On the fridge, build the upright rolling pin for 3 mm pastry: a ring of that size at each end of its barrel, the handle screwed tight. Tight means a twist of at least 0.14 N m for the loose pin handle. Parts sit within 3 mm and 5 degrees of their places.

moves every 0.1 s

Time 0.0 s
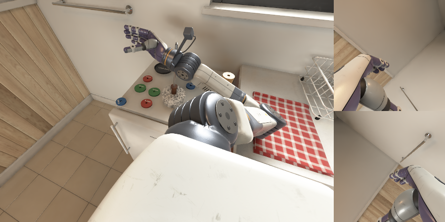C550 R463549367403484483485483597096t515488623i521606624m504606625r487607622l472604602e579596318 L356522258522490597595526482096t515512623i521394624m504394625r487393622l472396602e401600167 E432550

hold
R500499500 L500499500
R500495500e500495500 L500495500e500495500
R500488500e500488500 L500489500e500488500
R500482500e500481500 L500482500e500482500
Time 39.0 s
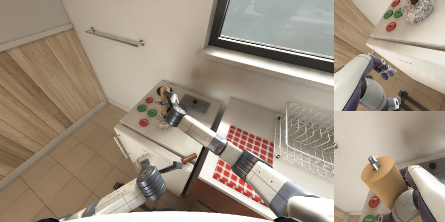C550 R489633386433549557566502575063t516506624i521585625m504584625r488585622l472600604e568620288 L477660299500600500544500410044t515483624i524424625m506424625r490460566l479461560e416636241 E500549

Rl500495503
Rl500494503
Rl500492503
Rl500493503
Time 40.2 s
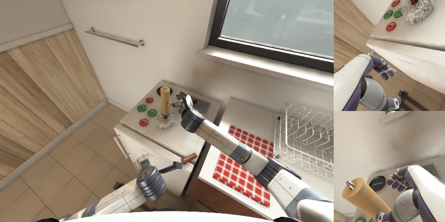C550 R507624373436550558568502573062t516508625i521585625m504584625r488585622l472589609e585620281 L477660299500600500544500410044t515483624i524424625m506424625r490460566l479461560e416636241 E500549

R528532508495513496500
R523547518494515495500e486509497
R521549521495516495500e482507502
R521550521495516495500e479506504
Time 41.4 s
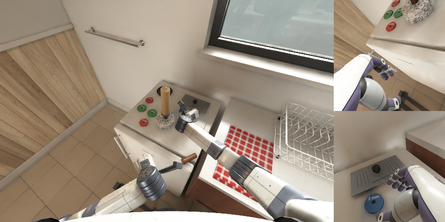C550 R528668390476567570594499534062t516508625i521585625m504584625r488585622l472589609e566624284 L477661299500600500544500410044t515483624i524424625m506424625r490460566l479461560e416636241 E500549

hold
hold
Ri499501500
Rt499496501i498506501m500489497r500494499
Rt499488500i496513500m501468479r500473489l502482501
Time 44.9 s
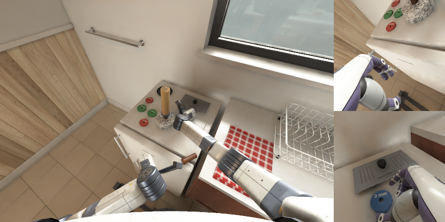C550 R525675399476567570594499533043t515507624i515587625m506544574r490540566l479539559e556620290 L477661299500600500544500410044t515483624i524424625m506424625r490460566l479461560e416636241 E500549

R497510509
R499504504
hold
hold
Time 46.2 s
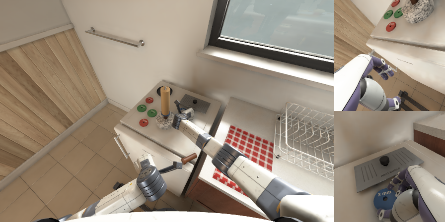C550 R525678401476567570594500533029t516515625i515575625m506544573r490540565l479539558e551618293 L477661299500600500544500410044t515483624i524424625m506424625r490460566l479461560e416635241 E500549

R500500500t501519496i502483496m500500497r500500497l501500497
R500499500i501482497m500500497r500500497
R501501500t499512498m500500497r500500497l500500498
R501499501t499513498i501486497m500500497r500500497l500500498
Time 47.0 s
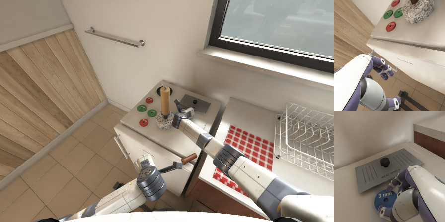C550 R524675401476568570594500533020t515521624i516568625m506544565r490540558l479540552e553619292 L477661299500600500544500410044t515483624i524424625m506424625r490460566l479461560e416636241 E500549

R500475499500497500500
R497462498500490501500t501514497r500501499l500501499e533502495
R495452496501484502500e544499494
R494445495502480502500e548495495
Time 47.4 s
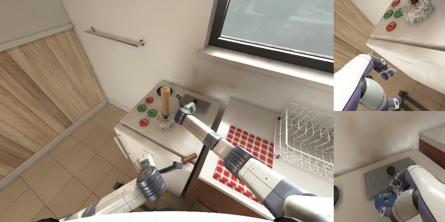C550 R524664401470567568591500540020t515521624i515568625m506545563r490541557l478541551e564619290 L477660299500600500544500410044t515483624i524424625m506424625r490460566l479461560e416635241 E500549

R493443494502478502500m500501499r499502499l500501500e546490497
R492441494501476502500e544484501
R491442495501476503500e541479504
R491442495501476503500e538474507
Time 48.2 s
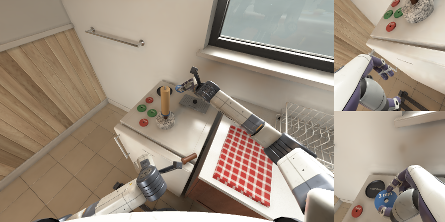C550 R516619395432562539551502586021t515521624i515568625m506546563r490543556l478542551e593601295 L477660299500600500544500410044t515483624i524424625m506424625r490460566l479461560e416635241 E500549

R491442496501476503500e520459514
R490442495502476503500
R486446492502475503500
R476457486501474503500
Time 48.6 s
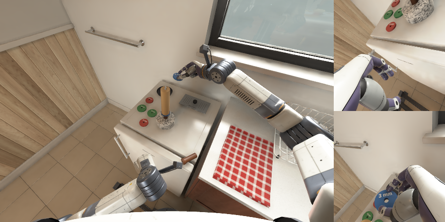C550 R511595391420559513517501598021t515521624i515568625m506546563r490543556l478542551e599587300 L477660299500600500544500410044t515483624i524424625m506424625r490460566l479461560e416636241 E500549

R466474480501474503500
R462496477501477502500
R467513480501482502500
R481523488
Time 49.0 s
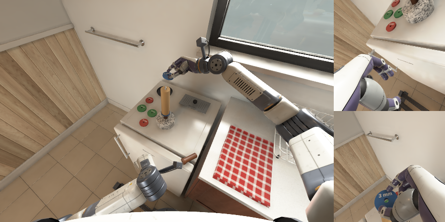C550 R499589383418557491489500599021t515521624i515568625m506546563r490543556l478542551e595585304 L477660299500600500544500410044t515483624i524424625m506424625r490460566l479461560e416636241 E500549

R493522495500496501500
R500513499
hold
R500500500
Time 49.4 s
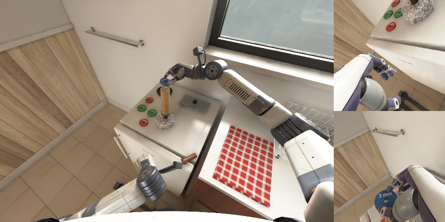C550 R496596381418556486483500598021t515521624i515568625m506546563r490543556l478542551e593589303 L477660299500600500544500410044t515483624i524424625m506424625r490460566l479461560e416636241 E500549

hold
hold
R500501500500501499500
R500502500500501498500
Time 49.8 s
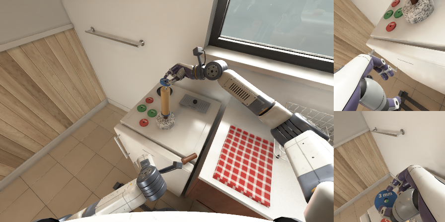C550 R496596381418556486483500599021t515521624i515568625m506546563r490543556l478542551e594589303 L477660299500600500544500410044t515483624i524424625m506424625r490460566l479461560e416636241 E500549

R499503500
R499505500500500498500
R499506500
R500506500
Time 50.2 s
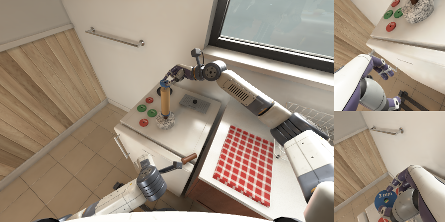C550 R495598381420558486483500599021t515521624i515568625m506546563r490543556l478542551e593589303 L477660299500600500544500410044t515483624i524424625m506424625r490460566l479461560e416636241 E500549

R500505500
R500505500
R500505500
R500506500
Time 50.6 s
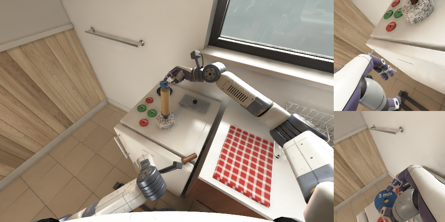C550 R495600381420558486483500599021t515521624i515568625m506546563r490543556l478542551e593590303 L477660299500600500544500410044t515483624i524424625m506424625r490460566l479461560e416636241 E500549

R500506500
R500506500
R501504501
R502503501
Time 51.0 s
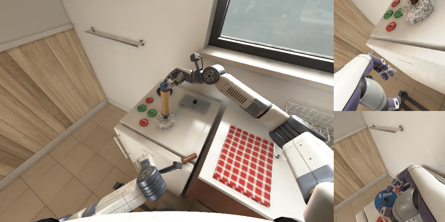C550 R495602381420558486483500599021t515521624i515568625m506546563r490543556l478542551e593591302 L477660299500600500544500410044t515483624i524424625m506424625r490460566l479461560e416636241 E500549

R502502501
R503502500
R502502500
R502502500
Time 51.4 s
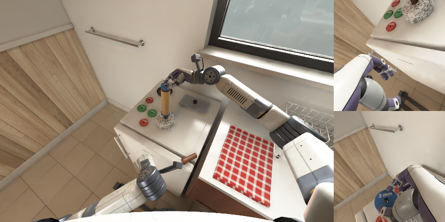C550 R496603381420558486483500599021t515521624i515568625m506546563r490543556l478542551e593591302 L477660299500600500544500410044t515483624i524424625m506424625r490460566l479461560e416636241 E500549

R501502500
R501502500
R498502500501500496500
R495501499502500490500
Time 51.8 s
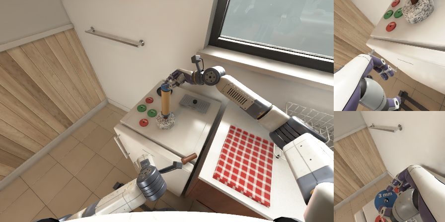C550 R497604381421559487484500599021t515521624i515568625m506546563r490543556l478542551e593591302 L477660299500600500544500410044t515483624i524424625m506424625r490460566l479461560e416636241 E500549

R493500499502500486500
R493499499502500485500e495482512
R495500499502500489500
hold
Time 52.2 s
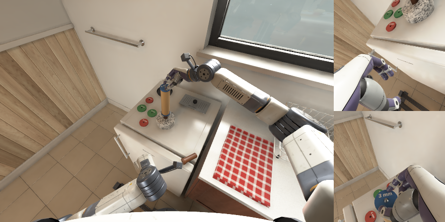C550 R495604381432573489484500599021t515521624i516568625m506546563r490543556l478542551e592585306 L477660299500600500544500410044t515483624i524424625m506424625r490460566l479461560e416636241 E500549

hold
hold
R500501500
R500503500
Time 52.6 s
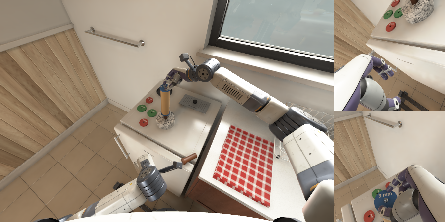C550 R495605380433573489484500599021t515521624i516568625m506546563r490543556l478542551e591585306 L477660299500600500544500410044t515483624i524424625m506424625r490460566l479461560e416636241 E500549

hold
hold
hold
Le496498509
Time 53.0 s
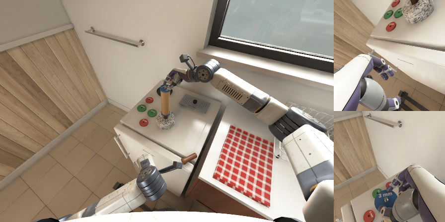C550 R495605380433573489484500599021t516521624i516568625m506546563r490543556l478542551e591585306 L477660299500600500544500410044t515483624i524424625m506424625r490460566l479461560e416636241 E500549

Le489493524
Le484489537
Le483486541
Le486484542
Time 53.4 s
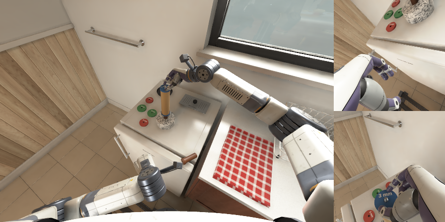C550 R495605380433573489484500599021t516521624i516568625m506546563r490543556l478542551e592585306 L477660299500600501544501410044t515483624i524424625m506424625r490460566l479461560e410632253 E500549

Le488483540
Le491481540
Le493480539
Le495479538
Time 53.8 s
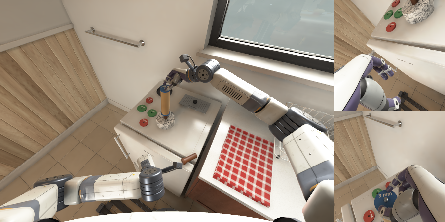C550 R495606380433573489484500599021t516521624i516568625m506546563r490543556l478542551e591585306 L477660299500600501544501410044t515483624i524424625m506424625r490460566l479461560e406625269 E500549

L501500501e498480534
Rt500510498i501492498m500499502r500499502l501499501 L508500506498501498500e505486526
Rt499501500i500502500m500498507r500498506l501499502 L518501512498501497500e512495516
Rt499495500i499510500m500499507r500499506l501497506 L530502519498503495500e519498516
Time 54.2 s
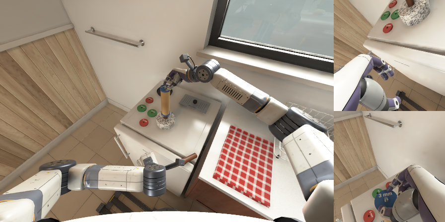C550 R495606380433573489484500599020t516521624i516569625m506544565r490542558l478541552e592585306 L480661301502600499544499410044t515483624i524424625m506424625r490460566l479461560e407619279 E500549

Rt499493500i499511500m500499508r500499507l501498507 L539502524498504494500e525498519
Rt499492500m500500506l500499505 L544502527497504493500e528498519
Rt499494500i500503500r500499503 L545502527497504493500e530500515
Rt499496500l500500501 L546501527497504493500e532499514
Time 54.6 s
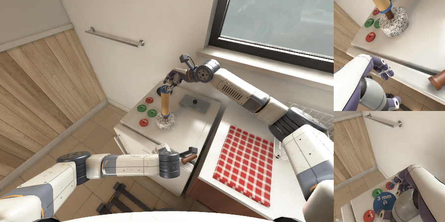C550 R495606380433573489484500599033t515513624i515579625m506544574r490540565l478539559e591585306 L499662312511599495538491408044t515483624i524424625m506424625r490460566l479461560e418619286 E500549

R500499500r500500501 L547501525497504494500e535499513
R506493501 L548500522497504496500e539498512
R515485503t499500500 L549501517498504498500e544497511
R526477504500503501500t500502500 L551500509500501503500e555495510
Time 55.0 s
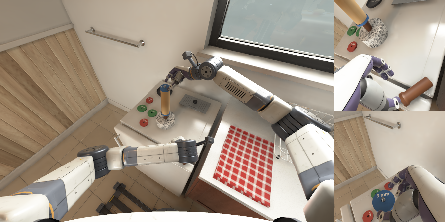C550 R498602381433573489484500599034t515512624i515579625m506544574r490540566l479539559e593584306 L518662320515598490533486407044t515483624i524424625m506424625r490460566l479461560e434618291 E500549

R534476503500507501500 L549499501502497508500e562487512
R542489499500517502500t500502500 L535496495506492511500e557485509
R547504495500527503500 L517494494508490512500
R547517492500534505500t500501500 L503496495507492508500
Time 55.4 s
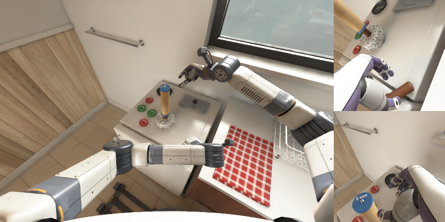C550 R514599381430571507511500599032t515514624i515579625m506544574r490540566l479539559e603583299 L529661319501600498543498410044t515483624i524424625m506424625r490460566l479461560e454614295 E500549

R544519493501537505500
R536518494501532504500 L498500500
R528515497501525503500
R516509499501514502500
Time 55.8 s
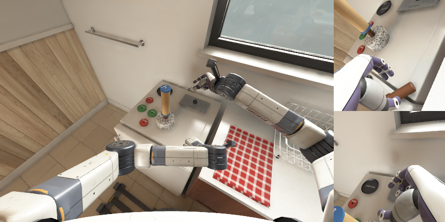C550 R529605381435567536548500587032t515514624i515579625m506544574r490540566l479539559e610590289 L529661319500600500545500411044t515483624i524424625m506424625r490460566l479461560e457613294 E500549

R507505500500506501500
hold
R499500500
hold
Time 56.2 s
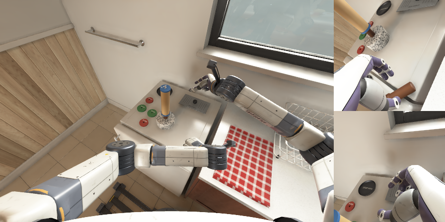C550 R530606381436567537551501586032t515514624i515579625m506544574r490540566l479539559e610592288 L529661319500600500545500411044t515483624i524424625m506424625r490460566l479461560e457613294 E500549

hold
Rt500498501i501503501m500500503
Rt500491501i503510501m499502517
Rt500482500i505516501m499522540
Rt500478499i506521499m500544545
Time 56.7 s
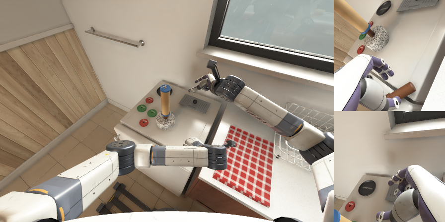C550 R529606381436567537551501586041t515509625i517586626m505544586r490540566l479539559e610592288 L529661319500600500545500411044t515483624i524424625m506424625r490460566l479461560e457613294 E500549

Rt500482498i506514499m501554532
Ri504509498
Rm501523501
hold
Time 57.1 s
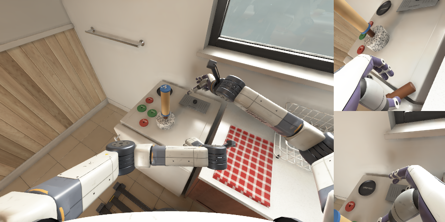C550 R529606381436567537550501586096t515488623i523604625m506599627r490540566l479539559e610592288 L529661319500600500545500411044t515483624i524424625m506424625r490460566l479461560e457613294 E500549

hold
hold
L501510500
L502521501
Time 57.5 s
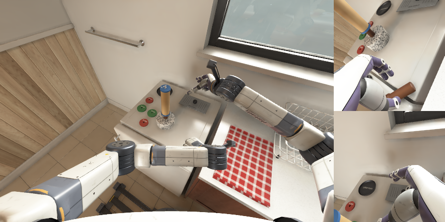C550 R529606381436567537550501586096t515488623i524606624m506606625r490540566l479539559e610592288 L529661319500600500545500411044t515483624i524424625m506424625r490460566l479461560e457614294 E500549

L502529500
L501529500
L500526500
L500522500
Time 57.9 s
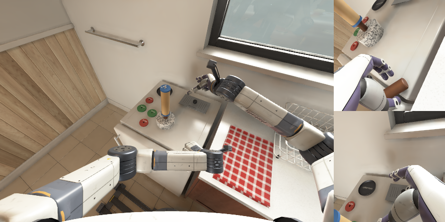C550 R529606381436567537551501586096t515488623i524606624m507606625r490540566l479539559e610592288 L530672319500600500545500411044t515483624i524424625m506424625r490460566l479461560e458617290 E500549

L500514500
hold
hold
hold
Lt500488500i500512500m500511500
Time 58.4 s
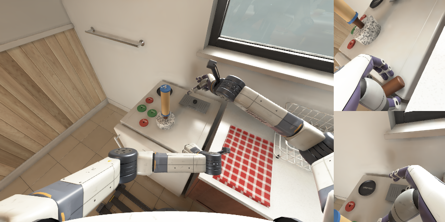C550 R529606381436567537550501586096t515488623i524606624m507606625r490540566l479539559e610592288 L530676319500600500545500411044t515483624i524424625m506424625r490460566l479461560e459618289 E500549

hold
Lt500489500i500512500m500512500
Lt500497500m500505500
Li500501500m500501500
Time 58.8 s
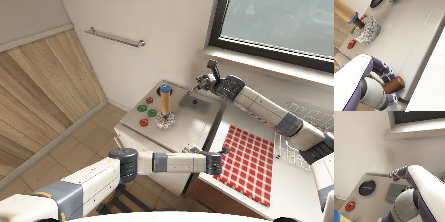C550 R529606381436567537550501586096t515488623i524606624m507606625r490540566l479539559e610592288 L530676320500600500545500411024t515474625i524435626m506435626r490460566l479461560e459618289 E500549

Lt501491497i499503498m500502498r500500498l500500498
Lt502484495i499506497m500505497r500500497l501500497
Lt502483495i499508498m500507497r500500497
L500493500i499509498r500500497l501499497e498496505
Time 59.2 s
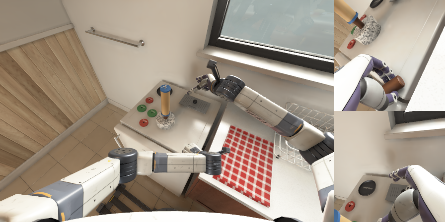C550 R529606381436567537551501586096t515488623i524606624m507606625r490540566l479539559e610592288 L530676319500600500545500411022t515471624i524435625m507434625r490460563l479461557e459618289 E500549

L499480501500500499500m499508498r500500497e495494509
L495465506502500495500r500500497l500500498e486492513
L490455514505500490500r500500497l500500498e472492515
L484451521508500485500e461492516
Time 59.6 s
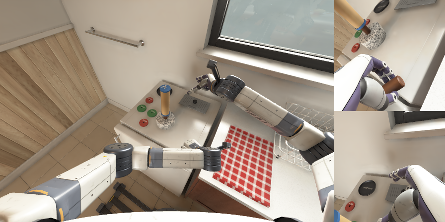C550 R529606381436567537550501586096t515488623i524606624m507606625r490540566l479539559e609592288 L528665322506600503545500411022t515472624i524435625m506435625r490460560l479460555e453615294 E500549

L480449526510499481500m500507497r500499497l500499498e455492515
L479449528511499480500e453491512
R500500500 L479450527511499480500e454490508
L480450527511500480500r500499499l500499498e455490504
